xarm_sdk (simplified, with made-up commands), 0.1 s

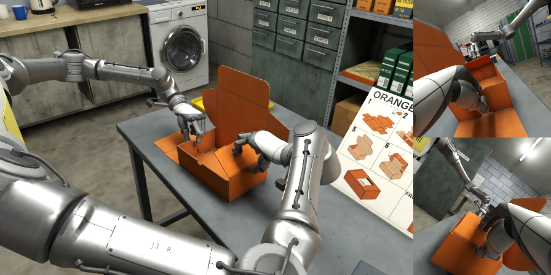R 617 -119 118, -7 58 -81, -10 80 59, 42, tips 14 21 134, 25 79 135, 6 81 135, -11 43 71. L 586 104 53, -14 -49 -86, -28 85 -44, 0, tips 19 -45 121, 19 -61 124, 7 -48 68, -11 -47 60. Base. Camera 155 -675 667, 44 71 -55, 84 -54 -3
right.set_servo_cartesian([616.8, -118.8, 118.4, 144.1, 0.0, -173.1])
right.set_gripper_position(347)
right.move_thumb(13.8, 21.5, 133.7)
right.move_index(25.4, 79.2, 135.3)
right.move_middle(6.5, 80.7, 134.9)
right.move_ring(-10.5, 43.5, 71.4)
left.set_servo_cartesian([586.0, 104.3, 53.4, -152.7, -14.9, -169.2])
left.set_gripper_position(0)
left.move_thumb(18.8, -44.9, 121.4)
left.move_index(19.0, -61.2, 124.4)
left.move_middle(6.9, -48.2, 68.1)
left.move_ring(-10.9, -47.1, 60.2)
base.move(0.0, 0.0, 0.0)

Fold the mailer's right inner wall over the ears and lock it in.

right.set_servo_cartesian([615.9, -114.7, 113.0, 153.6, -0.1, -173.1])
right.set_gripper_position(357)
right.move_thumb(14.0, 21.3, 133.7)
right.move_index(25.5, 80.7, 135.7)
right.move_middle(7.0, 81.1, 135.1)
right.move_ring(-10.5, 42.8, 71.4)
left.set_servo_cartesian([584.9, 103.4, 48.0, -152.5, -15.3, -169.0])
left.move_thumb(16.9, -60.3, 116.4)
left.move_index(25.0, -35.5, 103.8)
left.move_middle(6.9, -47.7, 68.6)
left.move_ring(-10.8, -46.5, 60.4)
